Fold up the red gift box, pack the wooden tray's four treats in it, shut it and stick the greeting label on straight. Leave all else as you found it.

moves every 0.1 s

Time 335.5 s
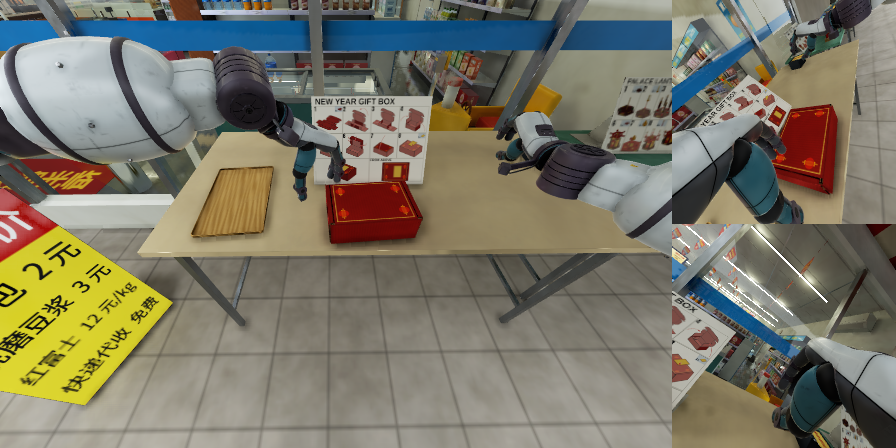C548 R617579395515571569515429569030t521533653i530583655m506583655e665547241 L488582357500600500429500429085t521495653i530390655m506389655e361530298 E500548

B501480501
B501477501
R501500500 B501474500
B501472500
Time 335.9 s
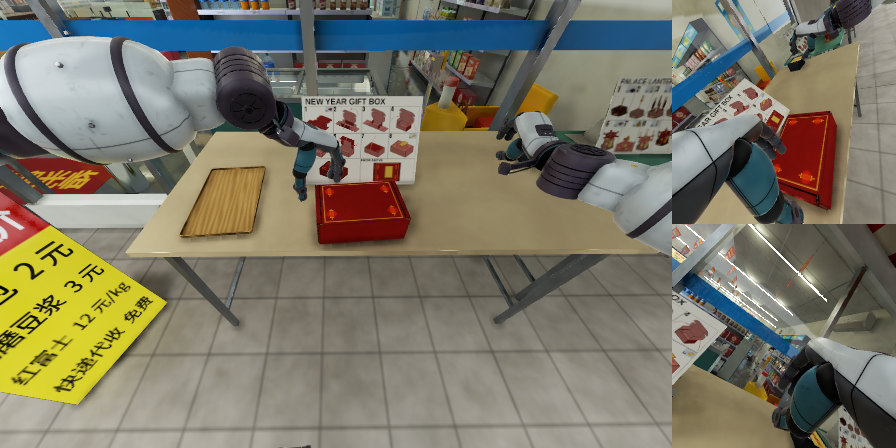C548 R617579395515571569515429569030t521533653i530583655m506583655e665547241 L488582357500600500429500429085t521495653i530390655m506389655e362530298 E500548

B501470501
B501468501
B501466501
B502464501
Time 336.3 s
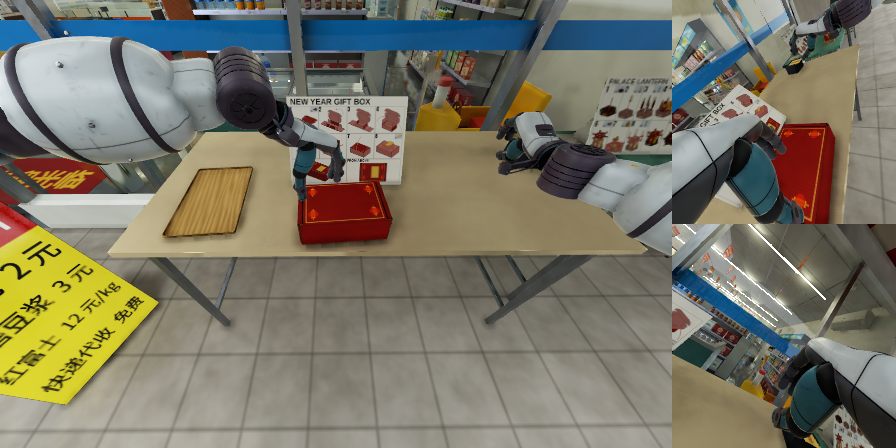C548 R617579395515571569515429569030t521533653i530583655m506583655e665547241 L488582357500600500429500429085t521495653i530390655m506389655e361530298 E500548

B502462501
B501462501
B501461501
B502461501
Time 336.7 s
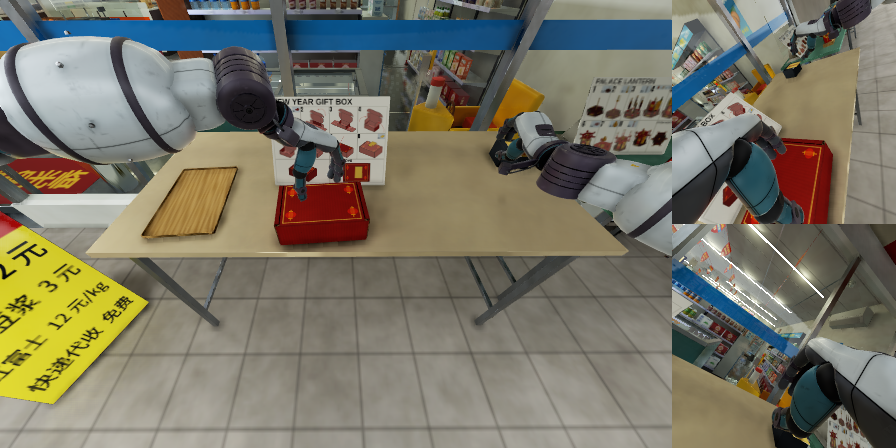C548 R616580395515571569515429569030t521533653i530583655m506583655e667547241 L488582357500600500429500429085t521495653i530390655m506389655e363530298 E500548

B502460501
B502461501
B501461501
B501462500
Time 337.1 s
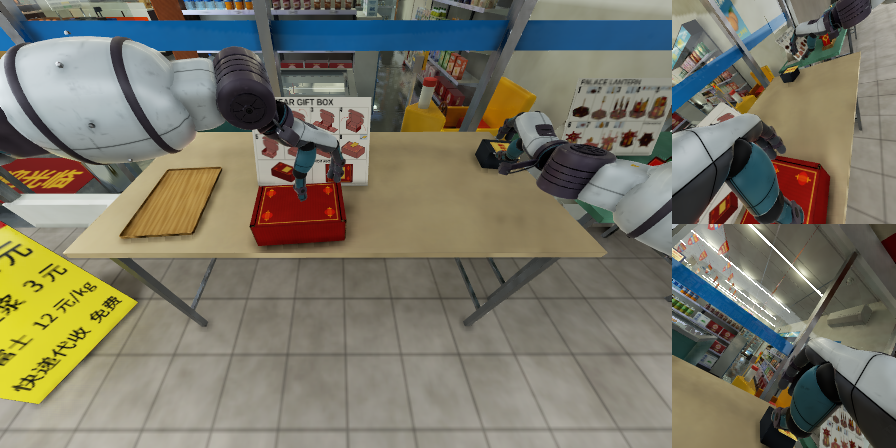C548 R617580395515571569515429569030t521533653i530583655m506583655e665547241 L488582357500600500429500429085t521495653i530390655m506389655e361530298 E500548

B502462500
B502464501
B501465501
B501467501
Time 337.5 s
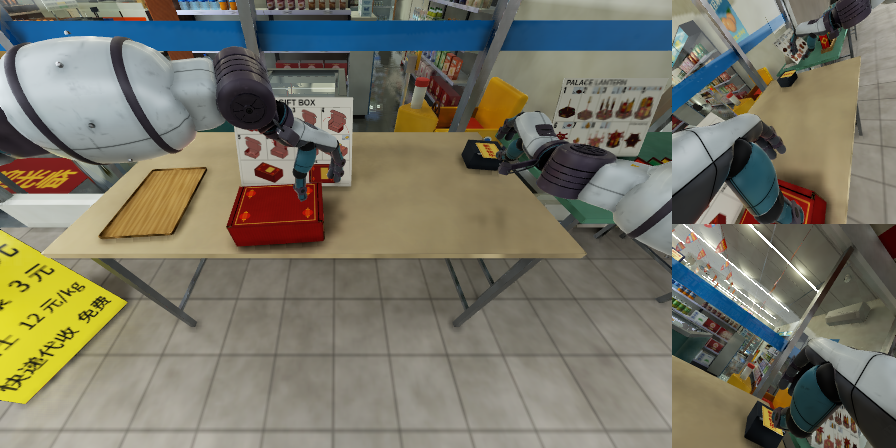C548 R616580395515571569515429569030t521533653i530583655m506583655e665547241 L488582357500600500429500429085t521495653i530390655m506389655e361530298 E500548

B501469501
B501471501
B501474500
B501477500
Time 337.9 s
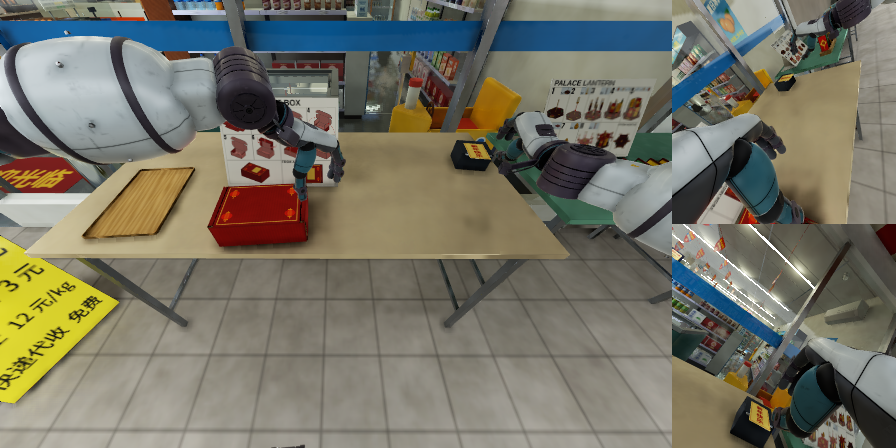C548 R616580395515571569515429569030t521533653i530583655m506583655e665547241 L488582357500600500429500429085t521495653i530390655m506389655e361530298 E500548

B501479500
B501482501
B501485501
B501488500
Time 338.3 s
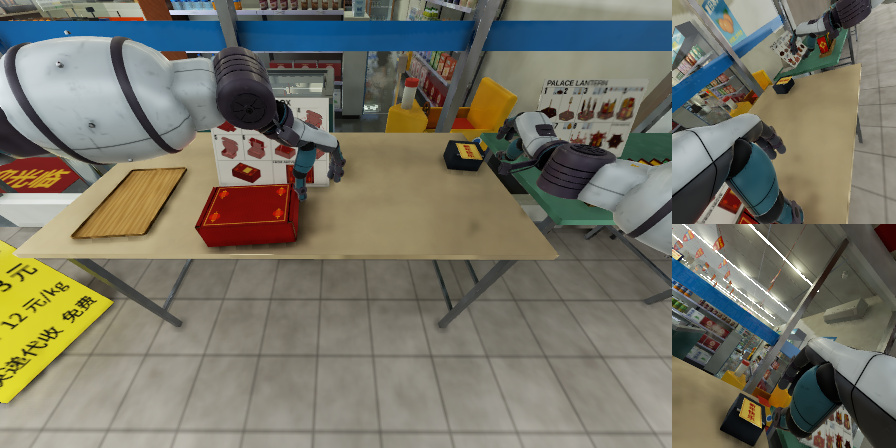C548 R616580395515571569515429569030t521533653i530583655m506583655e664547241 L488582357500600500429500429085t521495653i530390655m506389655e361530298 E500548

B500491500
B500495500
hold
hold
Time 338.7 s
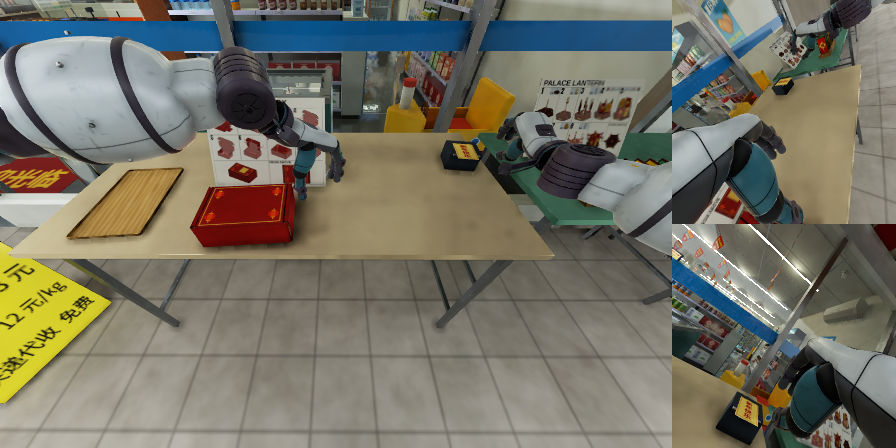C548 R616580395515571569515429569030t521533653i530583655m506583655e664547241 L488582357500600500429500429085t521495653i530390655m506389655e361530298 E500548

hold
hold
hold
R501502503
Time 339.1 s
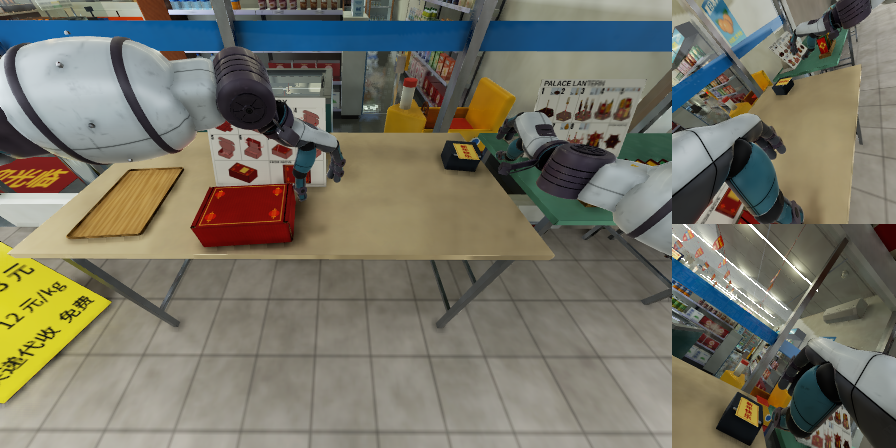C548 R617579395515571569515429569030t521533653i530583655m506583655e665547241 L488582357500600500429500429085t521495653i530390655m506389655e361530298 E500548

R503511519
R505520536
R506526545
R507526546e484516535
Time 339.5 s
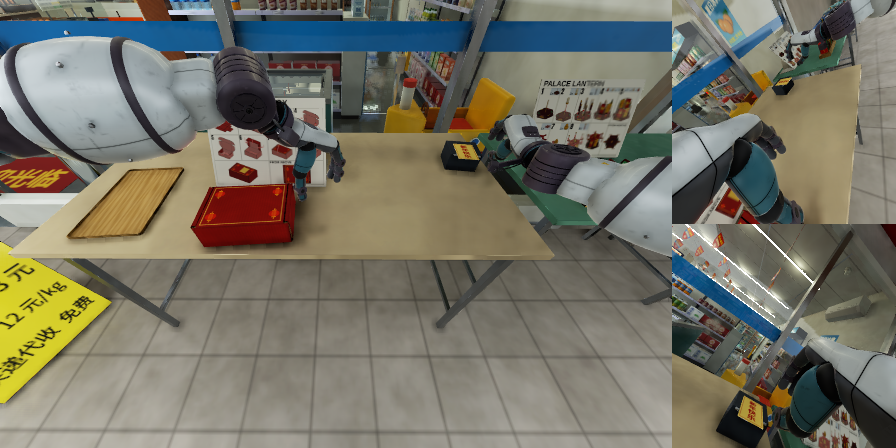C548 R619587408515571569515430569030t521533653i530583655m506583655e661553251 L488582357500600500429500429085t521495653i530390655m506389655e361530298 E500548

R507526544e483515534
R506522540e482515533
R503514525
R501505509
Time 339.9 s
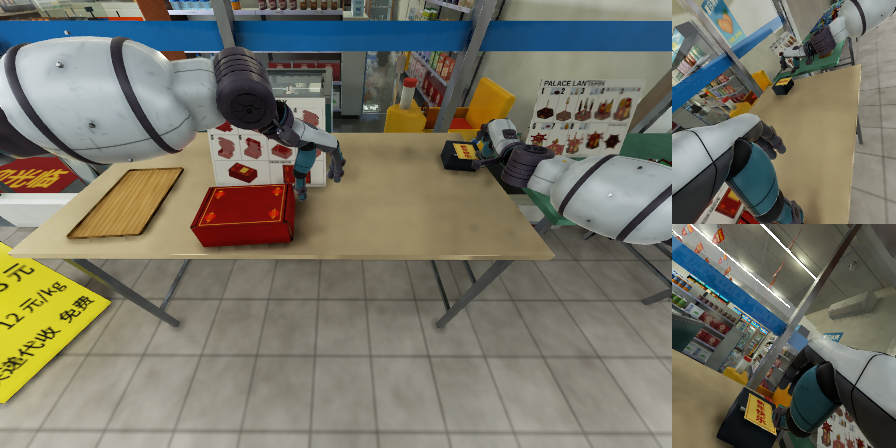C548 R621596424515571569515430569030t521533653i530583655m506583655e654558263 L488582357500600500429500429085t521495653i530390655m506389655e361530298 E500548

hold
R500499499
hold
hold
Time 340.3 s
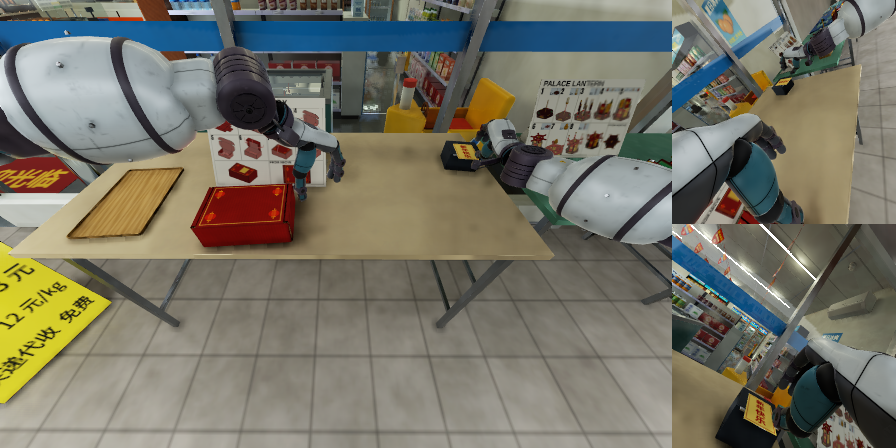C548 R621596424515571569515429569030t521533653i530583655m506583655e654558264 L488582357500600500429500429085t521495653i530390655m506389655e361530298 E500548

hold
R499500501
hold
hold
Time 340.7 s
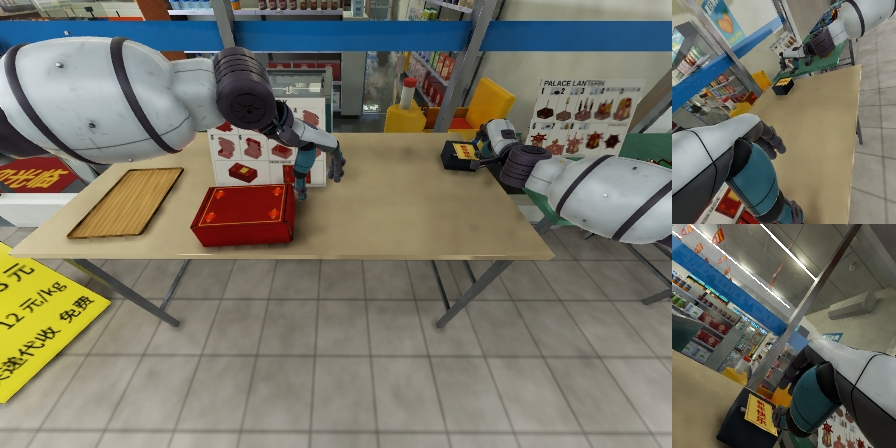C548 R621596424515571569515429569030t521533653i530583655m506583655e654559264 L488582357500600500429500429085t521495653i530390655m506389655e361530298 E500548

hold
R500513500507500499500
R500525500514501497500
R499534500517501496500
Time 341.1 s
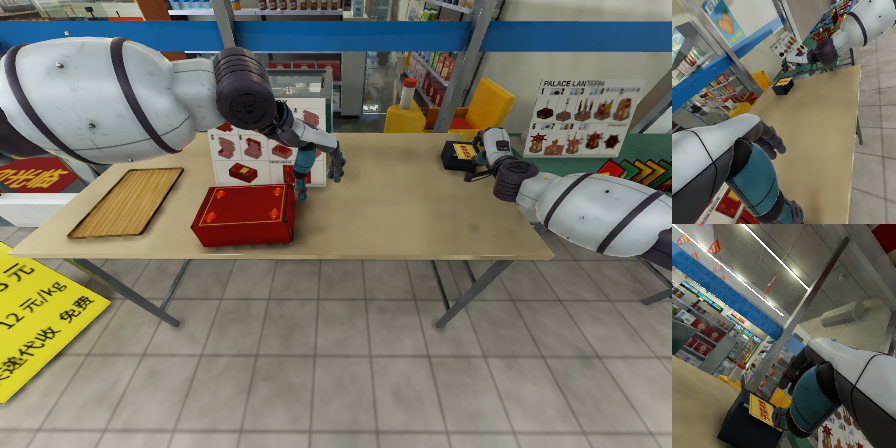C548 R621602425518561577514421559030t521533653i530583655m506583655e653565264 L488582357500600500429500429085t521495653i530390655m506389655e361530298 E500548

R500531502517501496500e487536502
R500530506515501497500e484532508
R501525513513501497500e480528514
R503517520508500498500
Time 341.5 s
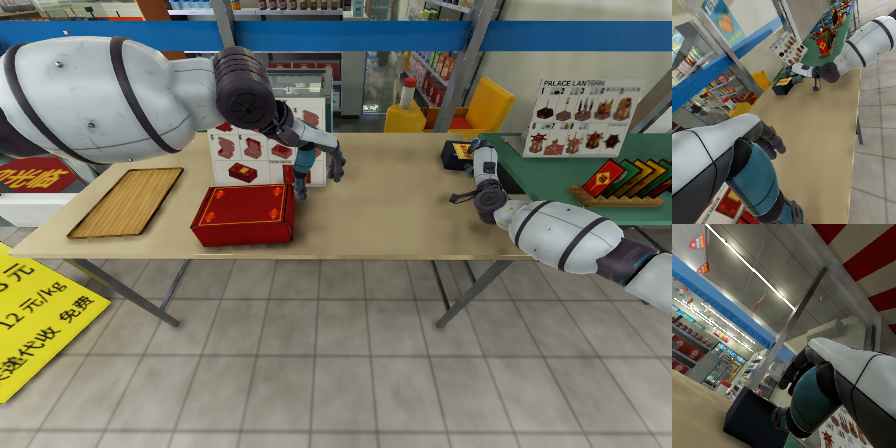C548 R622613429521544588510410542030t521532653i530583655m506583655e646579267 L488582357500600500429500429085t521495653i530390655m506389655e361530298 E500548

R505508524
R504503517
hold
hold
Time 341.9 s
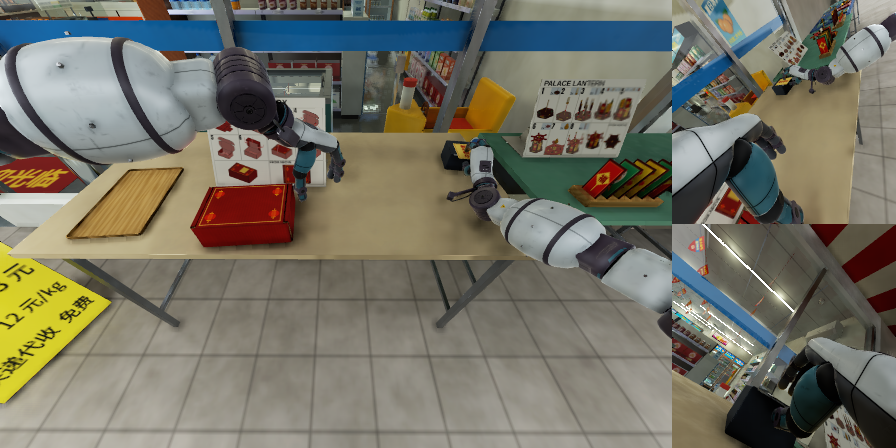C548 R623614435521542588510409541030t521532653i530583655m506583655e642582272 L488582357500600500429500429085t521495653i530390655m506389655e361530298 E500548

Rt500502500i500499500m500497500
Rt500505500i500495500m500494500
Rt500505500
Rt500504500i500495500m500494499
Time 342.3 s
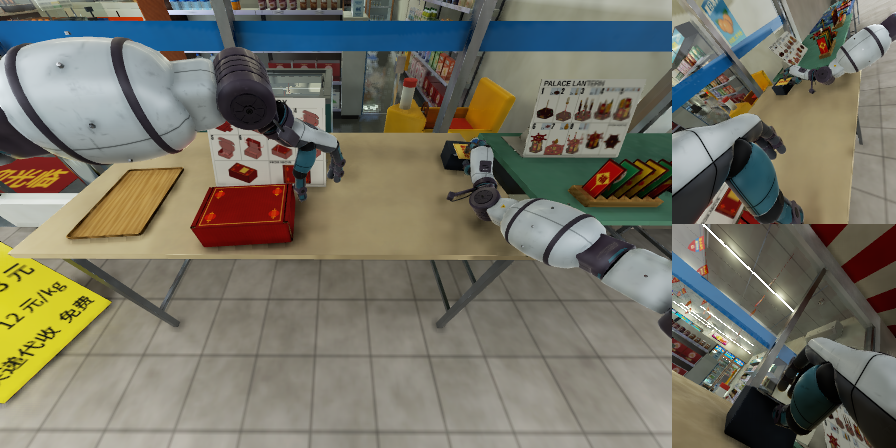C548 R623614435521543588510409541021t521537653i530579655m506577655e642582272 L488582357500600500429500429085t521495653i530390655m506389655e361530298 E500548

Rt500504500i500495500m500494499
Rt500504500i500495500m500495500
Rt500504500i500495500m500496500
Rt500504500i500495500m500496500
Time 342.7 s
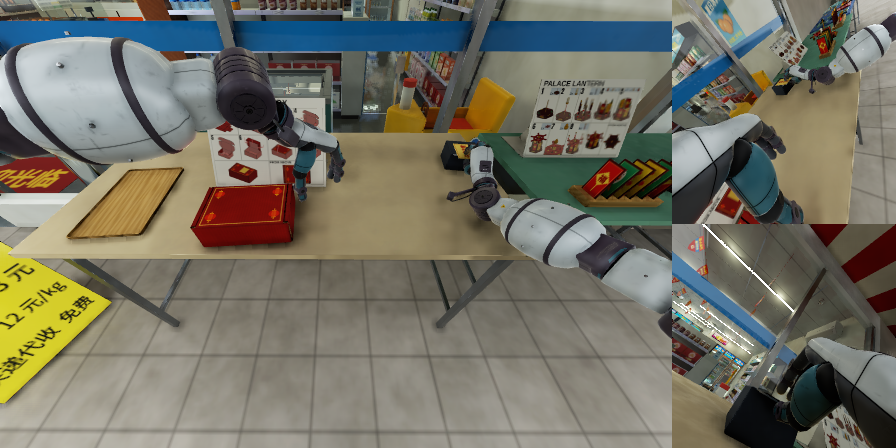C548 R623614435521543588510409541010t521542653i530573655m506571654e642582272 L488582357500600500429500429085t521495653i530390655m506389655e361530298 E500548

Rt500504500i500495500m500495500
Rt500504500i500494500m500495500
Rt500504500i500494500m500495500
Rt500504500
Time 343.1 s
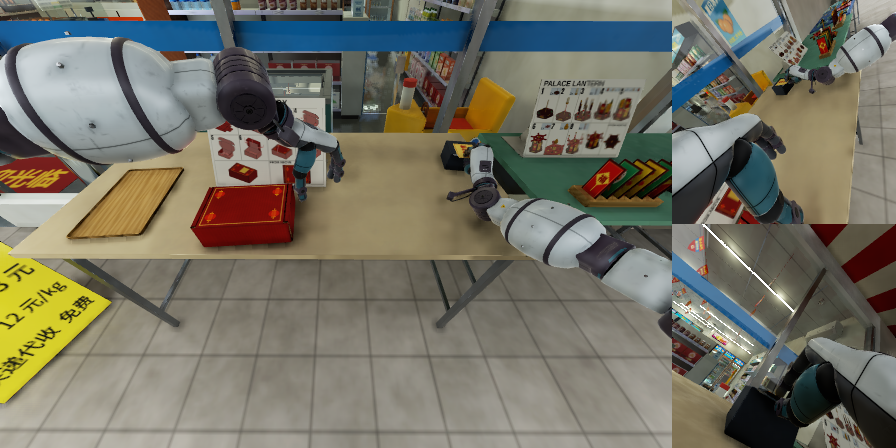C548 R623614435521542588510409541000t522545653i530566655m506566655e642582272 L488582357500600500429500429085t521495653i530390655m506389655e361530298 E500548

Rt500501499i500498499m500499499
Rt500506498i500497498m500499499
Rt501510496i500494497m500497498
Rt501511496i500493497m500496498
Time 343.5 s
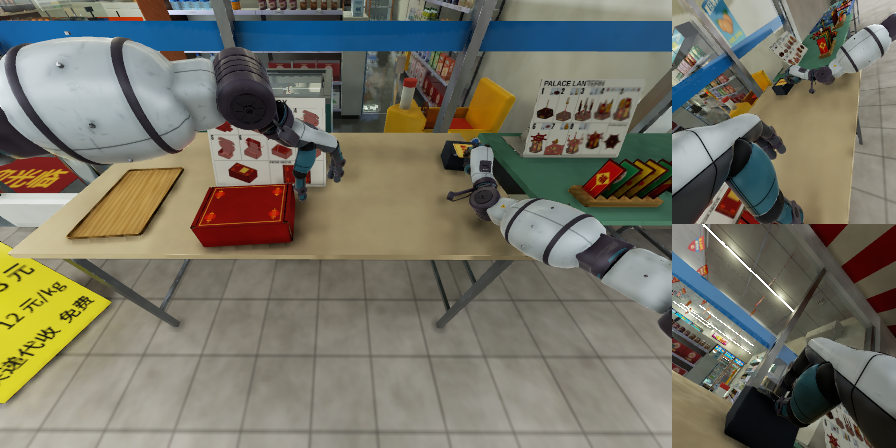C548 R623614435521542588510409541000t522547653i530565654m506566654e642582272 L488582357500600500429500429085t521495653i530390655m506389655e361530298 E500548

R500500499t501510497
R499495495
R499488490
R498477484
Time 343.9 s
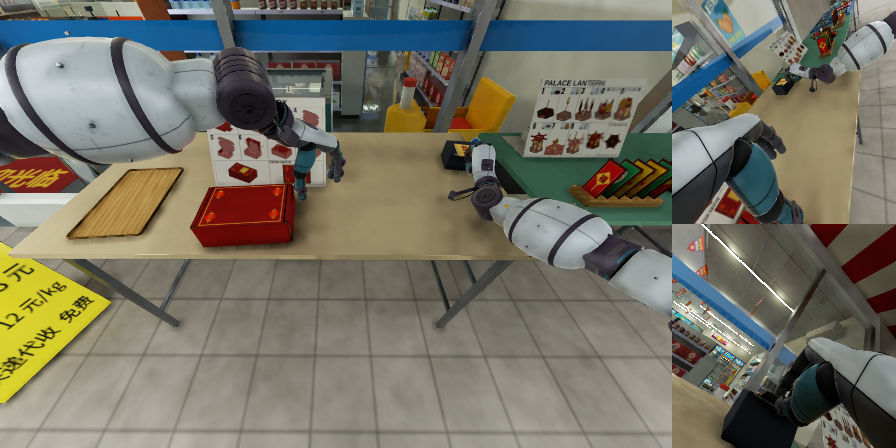C548 R622610432521543588510410541000t522549652i530564654m506565654e643581270 L488582357500600500429500429085t521495653i530390655m506389655e361530297 E500548

R499470483e516484486
R498479490e510488493
R499493497t501505498i500496499m500498499e504495498
R500501501500500500500
